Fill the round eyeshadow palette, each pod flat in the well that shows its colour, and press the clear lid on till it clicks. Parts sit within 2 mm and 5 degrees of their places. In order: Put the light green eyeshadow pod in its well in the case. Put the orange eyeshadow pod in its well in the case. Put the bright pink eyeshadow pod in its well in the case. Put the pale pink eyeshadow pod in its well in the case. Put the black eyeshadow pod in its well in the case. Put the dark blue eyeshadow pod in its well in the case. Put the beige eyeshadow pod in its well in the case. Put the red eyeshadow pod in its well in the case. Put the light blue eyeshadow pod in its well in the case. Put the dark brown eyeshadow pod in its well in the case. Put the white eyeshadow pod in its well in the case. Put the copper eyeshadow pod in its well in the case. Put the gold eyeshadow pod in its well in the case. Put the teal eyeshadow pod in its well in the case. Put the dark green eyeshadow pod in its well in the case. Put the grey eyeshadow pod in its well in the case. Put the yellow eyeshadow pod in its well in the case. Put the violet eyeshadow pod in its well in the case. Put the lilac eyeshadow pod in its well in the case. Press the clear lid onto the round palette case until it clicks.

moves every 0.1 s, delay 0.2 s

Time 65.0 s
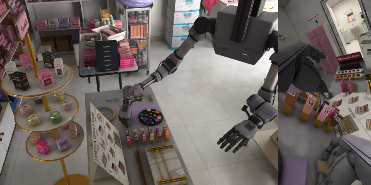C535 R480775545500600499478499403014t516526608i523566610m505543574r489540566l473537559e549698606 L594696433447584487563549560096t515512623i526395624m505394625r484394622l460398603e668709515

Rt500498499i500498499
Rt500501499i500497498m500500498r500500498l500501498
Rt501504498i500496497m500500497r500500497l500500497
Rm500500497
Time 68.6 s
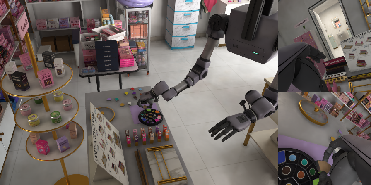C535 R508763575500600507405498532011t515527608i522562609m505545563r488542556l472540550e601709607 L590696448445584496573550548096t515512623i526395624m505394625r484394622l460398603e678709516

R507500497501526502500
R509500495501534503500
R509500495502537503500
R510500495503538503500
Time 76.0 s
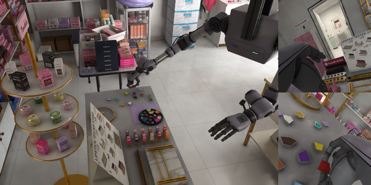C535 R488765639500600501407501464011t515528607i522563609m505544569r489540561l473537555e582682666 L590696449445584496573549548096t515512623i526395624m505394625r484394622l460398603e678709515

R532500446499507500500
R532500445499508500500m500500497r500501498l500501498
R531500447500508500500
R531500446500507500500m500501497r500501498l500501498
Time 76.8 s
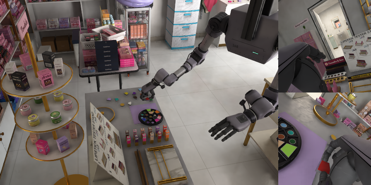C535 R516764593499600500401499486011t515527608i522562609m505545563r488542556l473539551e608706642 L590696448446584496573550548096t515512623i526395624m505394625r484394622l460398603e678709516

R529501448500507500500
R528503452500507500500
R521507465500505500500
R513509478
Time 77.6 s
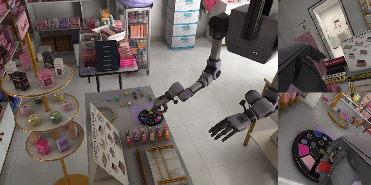C535 R532768565500600500400500499011t515527608i522562609m505545563r488543555l472539551e624711611 L590696448445584496573549548096t515512623i526395624m505394625r484394622l460398603e678709516

hold
R500507501499501500500
R500513501t501504499i500496498l500501500
R500511500500501500500t500501500i500498500
Rt500499500i500501500l500499500
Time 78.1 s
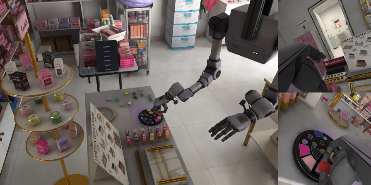C535 R532770566500600499400500500011t515527608i522563609m505545563r488543555l472539551e624711611 L590696448445584496573549548096t515512623i526395624m505394625r484394622l460398603e678709516

R500501499l500499500
Rt500499499i500501499
Rt500499500i500501500
Rt500497500i500502500
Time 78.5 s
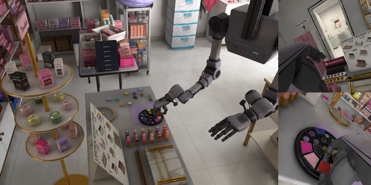C535 R532772565500600500400500500013t515526608i522564610m505545563r488543555l472539551e624711610 L590696448445584496573549548096t515512623i526395624m505394625r484394622l460398603e678709516

Ri500502500
Rt500499500i500503500m500499502r500499502l500500502
R500498501t501500500i500503500m500499506r500498506l500499504
R499490503i500503500m500499508r500498507l501498505
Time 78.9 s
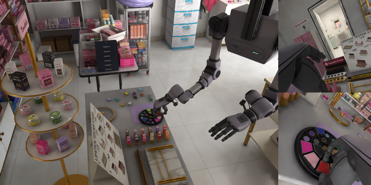C535 R532772565500600500400500500017t515524608i523566610m505545563r488543555l472539551e624711611 L590696448445584496573549548096t515512623i526395624m505394625r484394622l460398603e678709516

R497482509500499500500m500499507r500498507l500498505
R491482523500497500500t500499501m500500505r500499505l500499505
R485489538500496500500m500500503
R482495549500495500500m500501502r500500502
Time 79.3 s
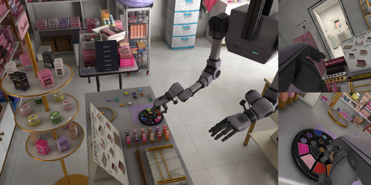C535 R531766568500600499400500499017t516524608i523569610m505543571r489540563l473537556e623711616 L590696448445584496573550548096t515512623i526395624m505394625r484394622l460398603e678709515

R480498554500494500500
R480499554500495500500m500500501
R479500554500495500500
R479500555501494500500
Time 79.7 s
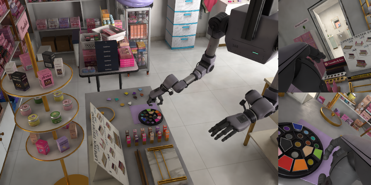C535 R522764592500600499400500491019t515523609i523569610m505544574r489540566l473537559e614707640 L590696448445584496573549548096t515512623i526395624m505394625r484394622l460398603e678709515

R479500554500494500500
R480500554500495500500
R480499555500495500500
R480499554500495500500
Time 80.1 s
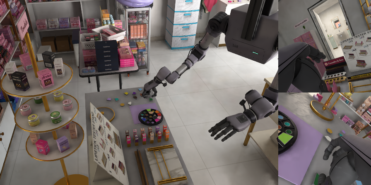C535 R514765612500600500401500483019t515523609i523569610m505543574r489540566l473537559e602693664 L590696448445584496573549548096t515512623i526395624m505394625r484394622l460398603e678709515

R480500553500494500500
R481503551500494500500
R483505545500496501500
R488508532500497501500
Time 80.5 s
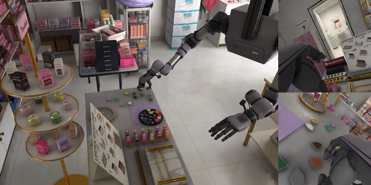C535 R505764635501600500403500475019t515523609i523569610m505543574r489540566l473537559e592678676 L590696448445584496573549548096t515512623i526395624m505394625r484394622l460398603e678709515

R493511518
R497509508
R499504503501500500500
hold
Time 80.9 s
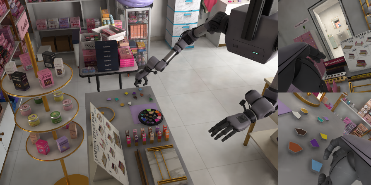C535 R501768647500600499404500471019t515523609i523569610m505543574r489540566l473537559e590677676 L590696448445584496573549548096t515512623i526395624m505394625r484394622l460398603e678709516

hold
hold
R500501500
hold
R499503496
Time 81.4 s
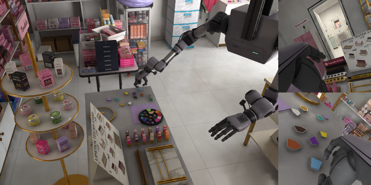C535 R501769648500600500404500471019t515523609i523569610m505543574r489540566l473537559e590678675 L590696448445584496573549548096t515512623i526395624m505394625r484394622l460398603e678709516

R497508490
R497512488
R498513492
R499511498t500504500i500496500
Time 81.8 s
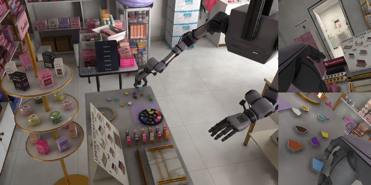C535 R500771645500600500404500471019t515523609i523569610m505543574r489540566l473537559e590682671 L590696448445584496573549548096t515512623i526395624m505394625r484394622l460398603e678709516

R500506500t500505500i499495500
hold
Ri499495500
Ri500497500
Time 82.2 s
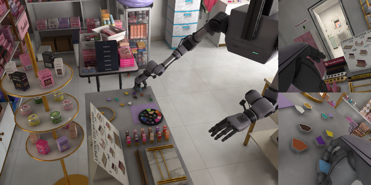C535 R500775644500600500404500471012t515527609i523565610m505543574r489540566l473537559e591685669 L590696448445584496573549548096t515512623i526395624m505394625r484394622l460398603e678709516

Rt500499499i500498499
Rt501502498i500497498m500500497r500500498l500501498
R500494500t501504497i500496497r500500497l500500497
R500483499m500500497
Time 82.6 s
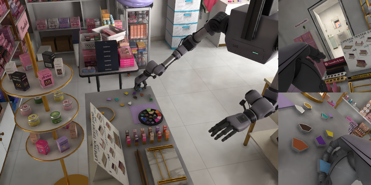C535 R500774644500600500404500471012t515526608i522563609m505543573r489540565l473538558e591685669 L590696448445584496573549548096t515512623i526395624m505394625r484394622l460398603e678709516

R500476490t500506498i499494498m500500497r500500497l500500498
R500475475500502500500t500505499m500500497r500500497l500500498
R501482460499504500500m500500497l500500498
R502490450499505500500t501505499m500500497r500500497l500500498
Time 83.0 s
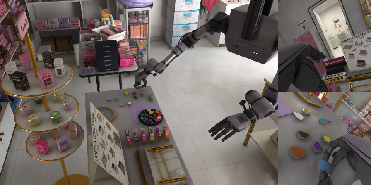C535 R500766639500600500404500472010t515527607i522562609m505543569r489540562l473538556e590680673 L590696449445584496573549548096t515512623i526395624m505394625r484394622l460398603e678709516

R502497454500505499500
R501499465m500500497r500501497l500501498
R500500481500501500500
R500500492
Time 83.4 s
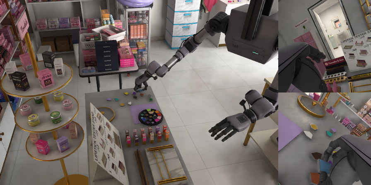C535 R500763620500600500402500478011t515527608i522562609m505543566r488541558l473538553e592690664 L590696448446584496573550548096t515512623i526395624m505394625r484394622l460398603e678709516

Rm500501498r500501499l500501499
hold
hold
Rm500501499r500501499l500501499
hold
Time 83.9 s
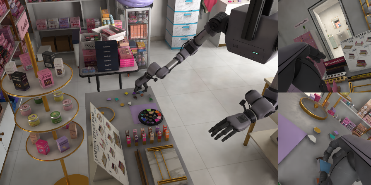C535 R500763619500600500402500479011t515527608i522562609m505545563r488542556l472539552e593691662 L590696448445584496573549548096t515512623i526395624m505394625r484394622l460398603e678709516

R500499501 L500502500
Re499501505 L500505500e500505500
Re498504507 L500509500e500510500
Re497505510 L500512500e499514499
Re495504512 L500515500e499516500
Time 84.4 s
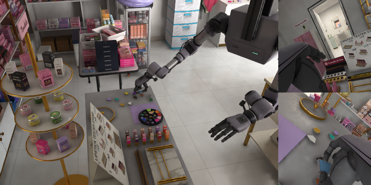C535 R500763619500600500402500479011t515527608i522562609m505545563r488543556l472540551e592692664 L590699448446584496573549548096t515512623i526395624m505394625r484394622l460398603e678711516

R500499500e494504513 L500517500e500518500
R500499500e493503514 L500519500e500519500
Re492502514 L500520500e500520500
Re491501514 L500520500e500520500
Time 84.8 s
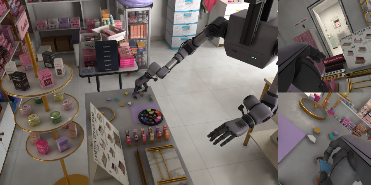C535 R500763619500600500402500479011t515527608i522562609m505545563r488543556l472540551e590694669 L590706448445584496573550548096t515512623i526395624m505394625r484394622l460398603e678718516

Re490499514 L500519500e499520500
R500500500e489497513 L500518500e499519500
Re490496511 L500516500e499517500
Re491496509 L500513500e500513501
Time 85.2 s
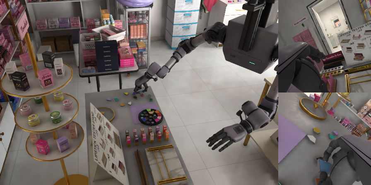C535 R500763619500600500402500479011t515527608i522562609m505545563r488543556l472540551e586693675 L590714448445584496573549548096t515512623i526395624m505394625r484394622l460398603e678727515

R500501500e493496506 L500509500e499510500
Re496498504 L500506500e499507500
hold
L500501500
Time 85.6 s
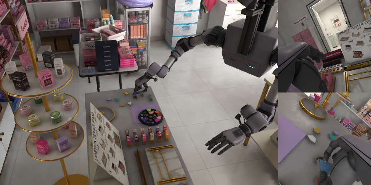C535 R500763619500600500402500479011t515527608i522562609m505545563r488543556l472540551e583692678 L590719448445584496573549548096t515512623i526395624m505394625r484394622l460398603e678731515

hold
hold
hold
R500500487500502500500
R501500471500504500500
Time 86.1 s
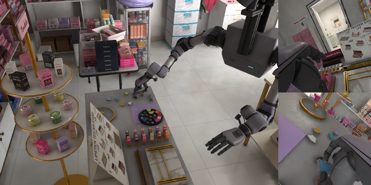C535 R500763619500600500402500479011t515527608i522562609m505545563r488543556l472540551e583692678 L590719449445584496573549548096t515512623i526395624m505394625r484394622l460398603e678731516

R502500454500505500500
R502501446500505500500
R501500441500505500500
R501500440501506500500
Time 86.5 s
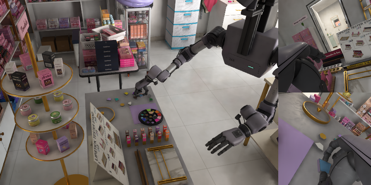C535 R501763602500600499401500485011t515527608i522562609m505545563r488543556l472540551e589714659 L590719448446584496573549548096t515512623i526395624m505394625r484394622l460398603e678731516

R502500439501506500500
R502500440500506500500
R502502443500506501500
R501505449501505501500
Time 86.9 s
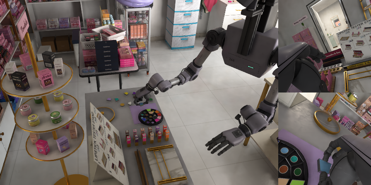C535 R502763577501600500400501494011t515527608i522562609m505545563r488543556l472540551e593729624 L590719448446584496573550548096t515512623i526395624m505394625r484394622l460398603e678731516

R501509464500503500500
R501510481500502500500
R500508493
R500505497
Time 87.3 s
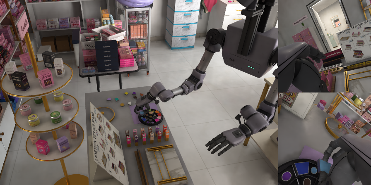C535 R503766561500600500400500499011t515527608i522562609m505545563r488543556l472540551e595730604 L590719448445584496573550548096t515512623i526395624m505394625r484394622l460398603e678731516

hold
hold
hold
R500507500500502501500
R501513500500504502500t502504500i500495498
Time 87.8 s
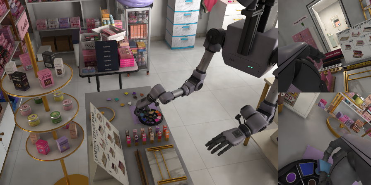C535 R503768560500600500400500500011t515527608i522562609m505545563r488543556l472540551e595730603 L590719448445584496573549548096t515512623i526395624m505394625r484394622l460398603e678731516

R502510500t501501500i500498499
R501504500500501501500t500499500i500501500
R499501500
Rt499499499i500501500
